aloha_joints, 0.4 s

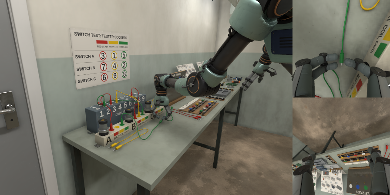R joints -3 11 138 1 -110 -92, 428 -293 223, 42 -15 -89, -6 98 -19, 126, tips 0 -75 146, 12 74 147, -12 74 147. L joints 32 1 58 1 -89 -136, 580 242 24, 0 0 -100, 71 70 0, 14, tips 0 16 130, 12 -15 130, -12 -15 131. Torso joints 822. Base. Camera -226 696 420, 88 -39 -28, -40 -91 1
[0.552, 0.010, 1.005, 0.010, -1.559, -2.370, 0.11, 0.000, 0.016, 0.130, 0.012, -0.015, 0.130, -0.012, -0.015, 0.131, -0.054, 0.188, 2.411, 0.013, -1.921, -1.610, 1.00, 0.000, -0.075, 0.146, 0.012, 0.074, 0.147, -0.012, 0.074, 0.147, 0.822, 0.000, 0.000, 0.000]

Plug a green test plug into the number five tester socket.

[0.561, 0.010, 0.920, 0.011, -1.481, -2.371, 0.11, 0.000, 0.016, 0.130, 0.012, -0.015, 0.130, -0.012, -0.016, 0.131, -0.055, 0.188, 2.411, 0.013, -1.921, -1.609, 1.00, 0.000, -0.075, 0.146, 0.012, 0.074, 0.147, -0.012, 0.074, 0.147, 0.822, 0.000, 0.000, 0.000]
